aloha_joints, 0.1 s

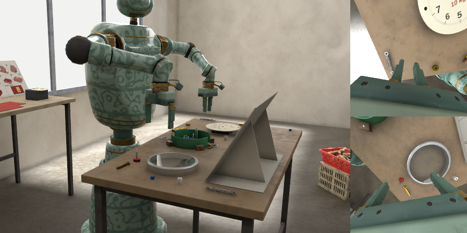R joints 97 73 -104 124 112 -96 9, 375 -331 152, -1 0 -100, 95 -32 -1, 110. L joints 75 84 -95 129 95 -84 49, 315 366 84, -1 0 -100, -40 -92 1, 25. Torso joints 343. Base. Camera 987 -1523 458, -41 89 -21, 91 42 2
[1.301, 1.465, -1.664, 2.246, 1.661, -1.464, 0.850, 0.23, 1.700, 1.282, -1.808, 2.165, 1.957, -1.667, 0.154, 1.00, 0.343, 0.000, 0.000, 0.000]

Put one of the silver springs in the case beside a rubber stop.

[1.267, 1.557, -1.662, 2.155, 1.661, -1.374, 0.883, 0.23, 1.700, 1.281, -1.808, 2.164, 1.958, -1.668, 0.154, 1.00, 0.343, 0.000, 0.000, 0.001]
